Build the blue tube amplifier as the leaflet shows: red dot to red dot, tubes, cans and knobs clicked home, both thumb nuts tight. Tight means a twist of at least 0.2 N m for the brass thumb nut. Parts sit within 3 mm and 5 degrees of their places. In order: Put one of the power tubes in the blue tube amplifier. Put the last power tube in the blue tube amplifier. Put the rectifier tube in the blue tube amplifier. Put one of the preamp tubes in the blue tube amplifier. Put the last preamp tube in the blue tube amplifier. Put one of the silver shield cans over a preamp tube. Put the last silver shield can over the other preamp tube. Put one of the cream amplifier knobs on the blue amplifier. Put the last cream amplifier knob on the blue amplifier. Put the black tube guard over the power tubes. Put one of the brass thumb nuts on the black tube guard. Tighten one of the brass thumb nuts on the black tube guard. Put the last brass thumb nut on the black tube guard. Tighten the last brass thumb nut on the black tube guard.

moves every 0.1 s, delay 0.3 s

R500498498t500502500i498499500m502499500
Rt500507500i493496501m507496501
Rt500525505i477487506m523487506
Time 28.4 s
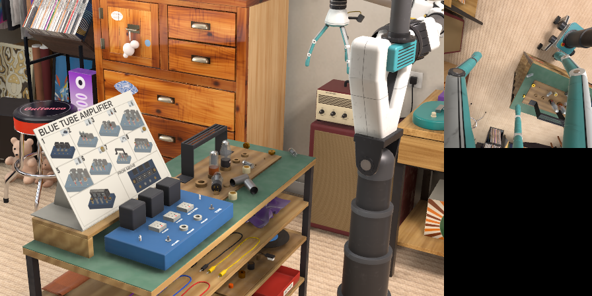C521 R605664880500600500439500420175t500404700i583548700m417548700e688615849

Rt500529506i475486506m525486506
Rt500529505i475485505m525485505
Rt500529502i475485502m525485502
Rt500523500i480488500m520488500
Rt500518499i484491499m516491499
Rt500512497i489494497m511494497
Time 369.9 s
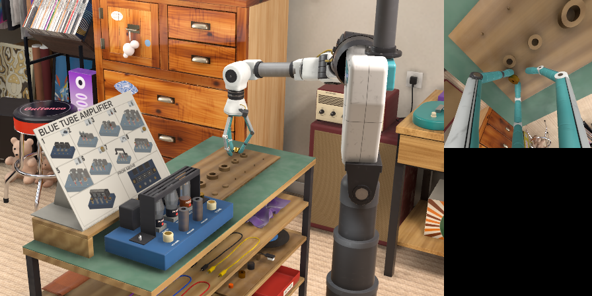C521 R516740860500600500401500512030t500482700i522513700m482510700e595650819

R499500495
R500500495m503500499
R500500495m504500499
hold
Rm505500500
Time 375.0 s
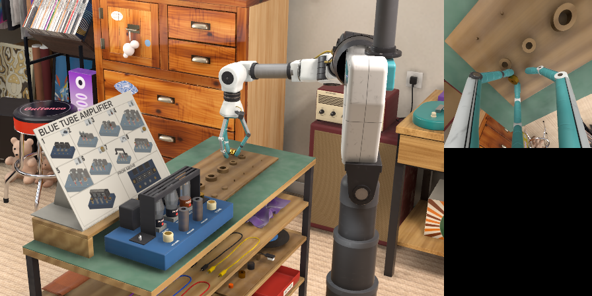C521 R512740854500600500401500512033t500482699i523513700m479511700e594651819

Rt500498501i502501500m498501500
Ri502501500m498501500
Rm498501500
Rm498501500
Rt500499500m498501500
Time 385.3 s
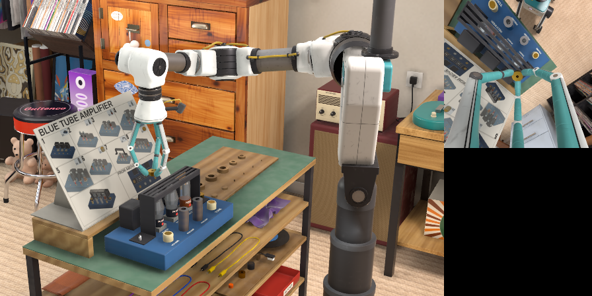C521 R455687689500600499475499403019t500483699i514507699m487507699e505631760

hold
hold
hold
hold
hold
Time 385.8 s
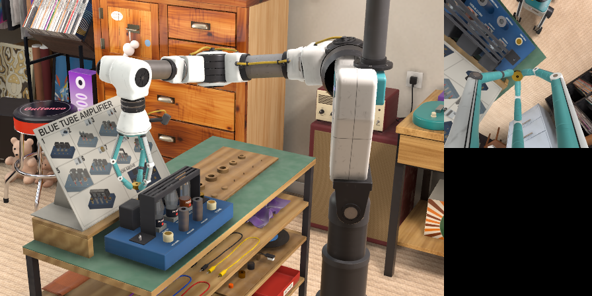C521 R449687672500600501475501403019t500483699i514507699m487507699e499631747

hold
hold
hold
hold
Rm515487493
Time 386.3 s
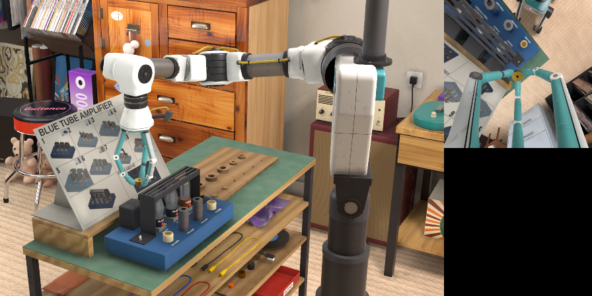C521 R449687675500600500475500403019t500483699i514507699m487507699e498631746

hold
hold
hold
R501501498500490500500
R501503498500479500500
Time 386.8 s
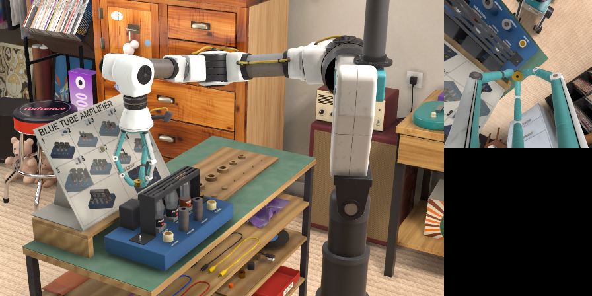C521 R449687675500600500475500403019t500483699i514507699m487507699e498631747

R501506498500464501500
R500508498500454501500
R500509498501446501500
R500510497501442501500
R500511497501440501500
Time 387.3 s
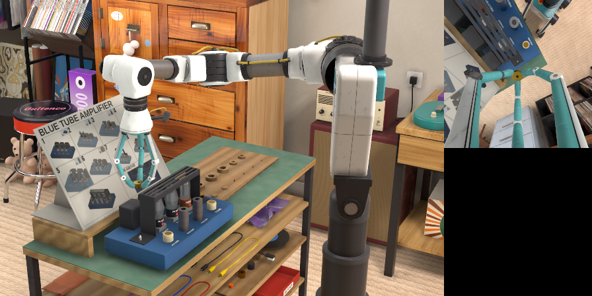C521 R449689674499600500506500400019t500483699i514507699m487507699e499631747

R500511497501439501500
R500511498501439501500
R500511498501439501500
R501511497501439501500
R501511497501439501500
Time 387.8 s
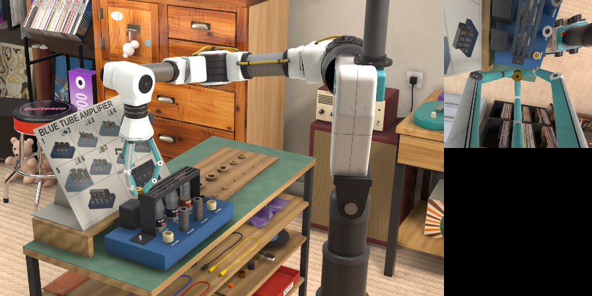C521 R449693674499600500571501430019t500483699i514507699m487507699e499631747

R500511497502439501500
R500511498502439501500
R500511498502439501500
R500512498502439501500
R501515499502439501500
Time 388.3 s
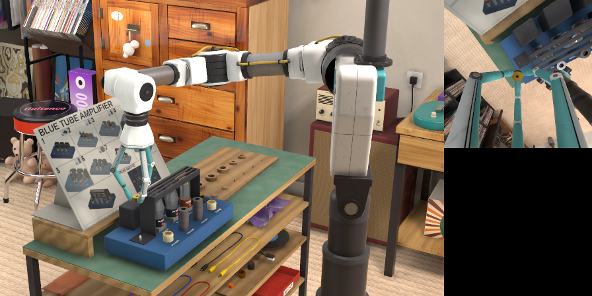C521 R448699673497600500599503514019t500483699i514507699m487507699e499631747

R501520499502442501500
R503531502501457501500
R504541504500473501500
R505542505
R504536503
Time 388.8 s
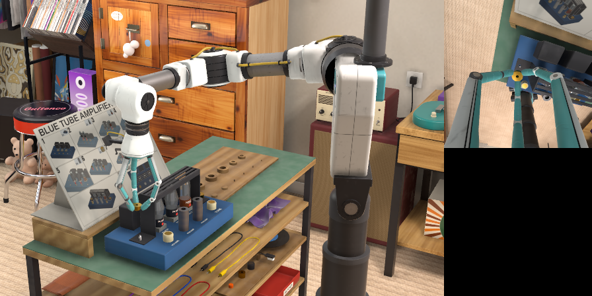C521 R448706673496600500560502580019t500483699i514507699m487507699e499632748

R503523501
hold
R501503499
hold
R501499499501500500500
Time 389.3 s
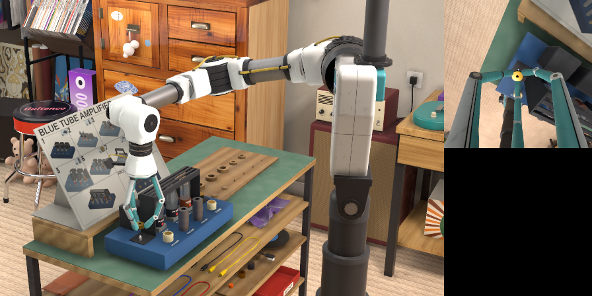C521 R449719675496600499550503586019t500483699i514507699m487507699e501638749

R501499499
hold
hold
R500501499
R500503499
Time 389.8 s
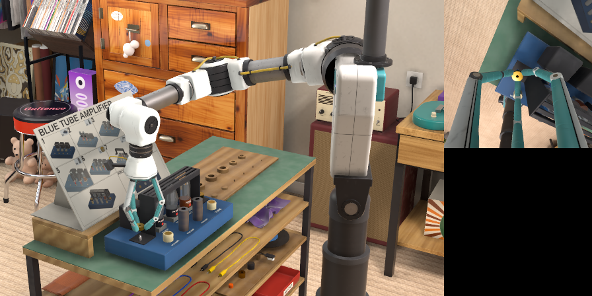C521 R449719675496600500550502586019t500483699i514507699m487507699e501638749

R500507499
R500510499
R500512499
R501512499
R501508499500499500500
hold
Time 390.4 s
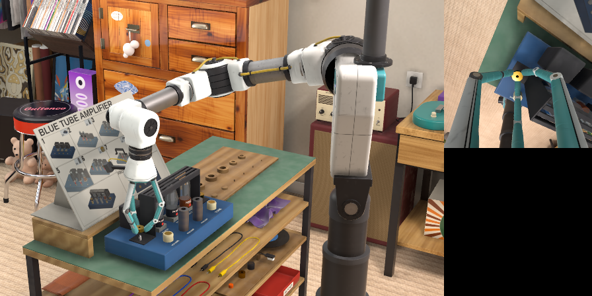C521 R449722675496600500550502586019t500483699i514507699m487507699e501639748

Rt500515495i486490494m513487493
hold
hold
R502499498
R502495498
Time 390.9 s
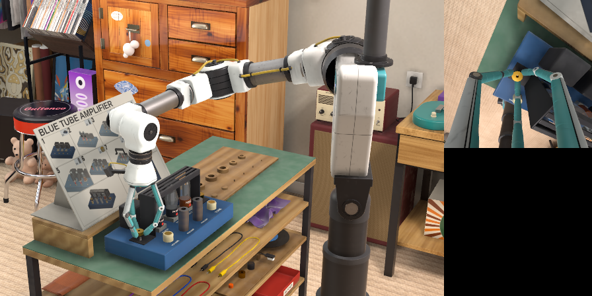C521 R448724675496600500550502587019t500482699i514507699m487506699e501640748

R502494498
hold
R501496499
hold
hold
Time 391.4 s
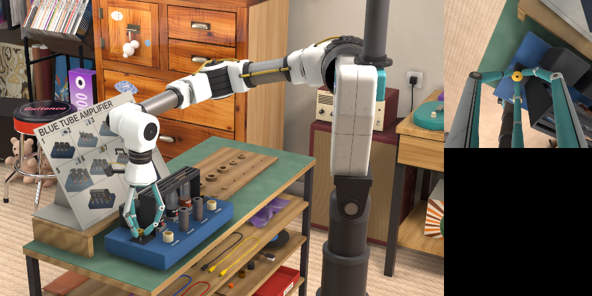C521 R449723675496600500550502587019t500482699i514507699m487506698e501640748

hold
Ri486489495m513488495
R502499499500501503500
R503499499500501507500
R504499499500501509500
hold
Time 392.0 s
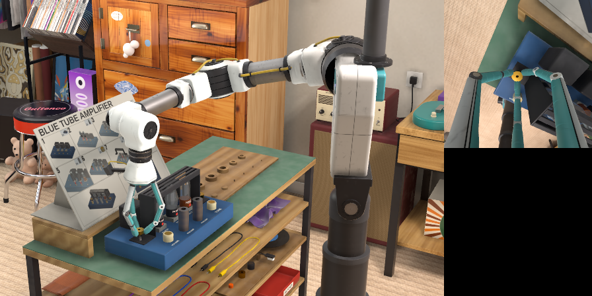C521 R449723675496600500550502587019t500482699i514507699m486506699e501640748

hold
hold
hold
hold
R501499499
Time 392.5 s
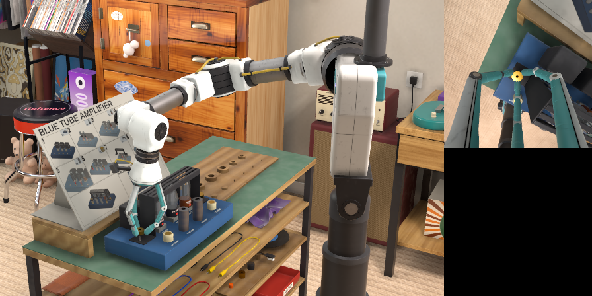C521 R449723675488599500550506586019t500482699i514507699m486506699e502640751

R501500499501499501500
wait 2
R501503499
R501506499
R501506499
hold
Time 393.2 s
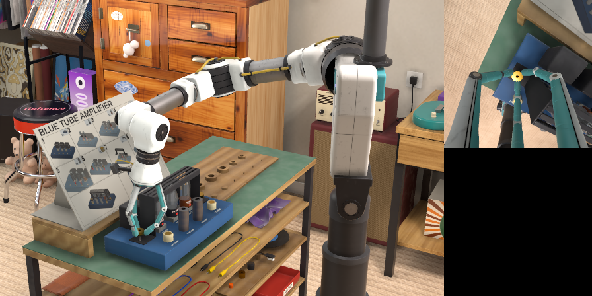C521 R449723675487599500550506587019t500482699i514507699m486506699e502640751

R501504499
hold
hold
R501502499i487488494m514489495
R502500499
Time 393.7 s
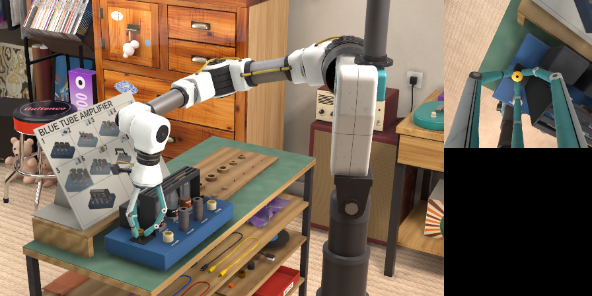C521 R449724675487599500550506587019t500482699i514507699m486506699e502640751

R502499499
hold
R501500500
hold
R500500500
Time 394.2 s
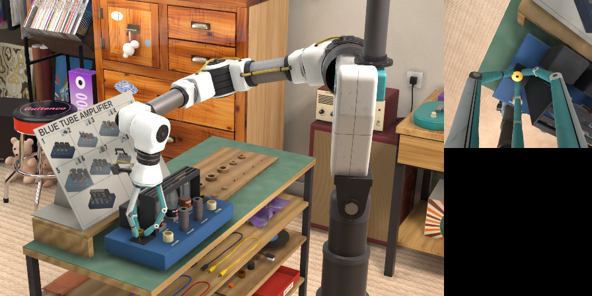C521 R449724675487599500550506587019t500482699i514506699m487507699e502640751

R499500500
R499500499
hold
R500500498
R501500497
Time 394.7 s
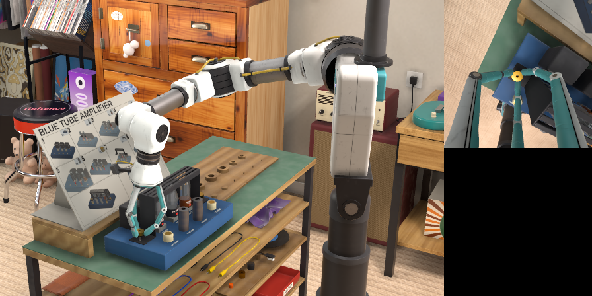C521 R449724675487599500549506587019t500482699i514506699m487507699e502640751

R502500497i485489494m513488495
R503500498
R503500500
R503500501
R502501502
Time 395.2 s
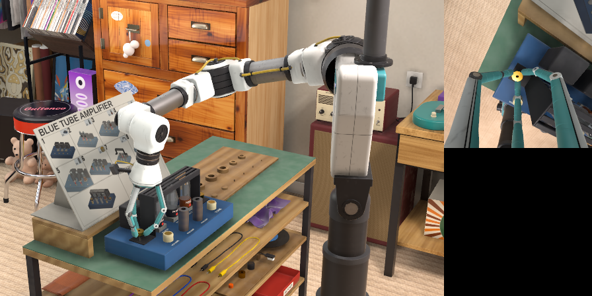C521 R449724675487599500550506587019t500482699i514507699m487507699e502640751

R501501502
R499500501
R498500500
R497500499
R498500497
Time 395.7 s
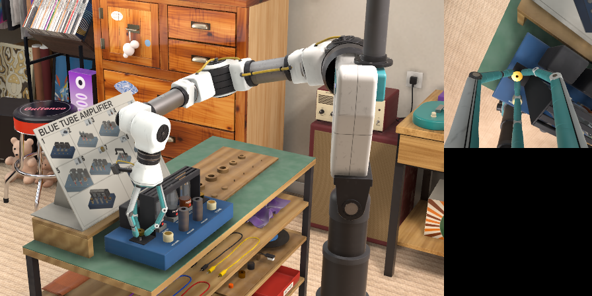C521 R449724675487599500549506587019t500482699i514506699m486506700e503640751

R500500496
hold
R502500498
R502501499
R502503500
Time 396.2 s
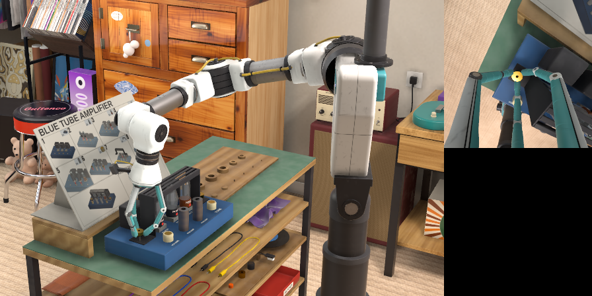C521 R448724675487599501550506587019t500482699i514507699m486506700e502640751

R502505500
hold
hold
hold
R502499499
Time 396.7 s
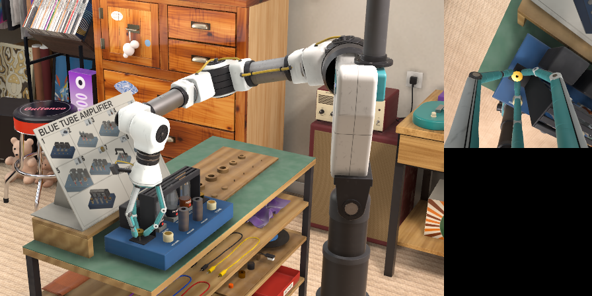C521 R449724675487599500550506587019t500482699i514506699m487506699e502640751

R502495499
R501495499
hold
R501496499
hold
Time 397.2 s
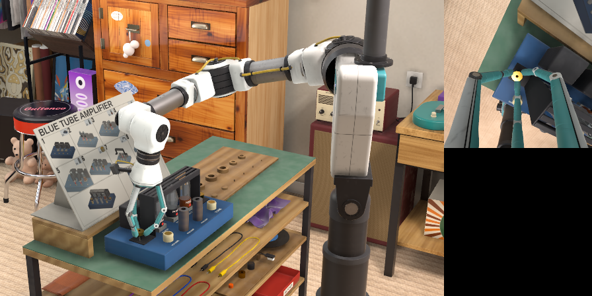C521 R449723675487599501550506587019t500482699i514507699m486506700e502640751

hold
hold
R501499499500501500500
R500500499499501500500
hold
hold
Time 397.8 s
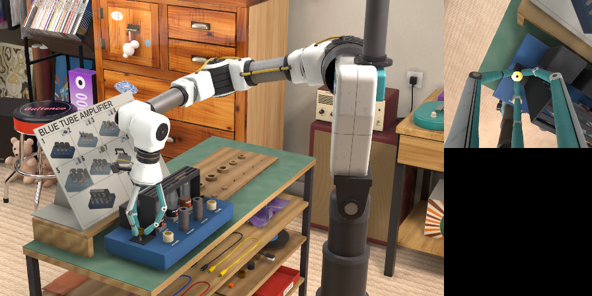C521 R449723675487599501550506587019t500482699i514507699m486506700e502639751

R501503499
R501507498
hold
R502505499
hold
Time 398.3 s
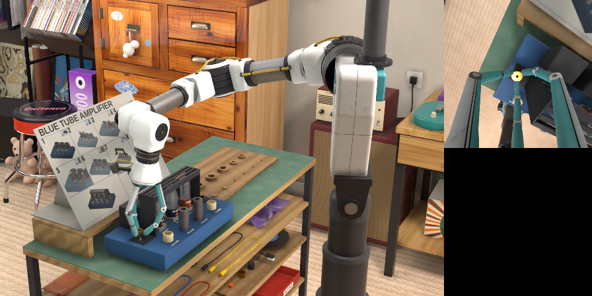C521 R448724675487599500550507586019t500482699i514507699m486506700e503640751

hold
R502502499
R502499500
R501499500
hold
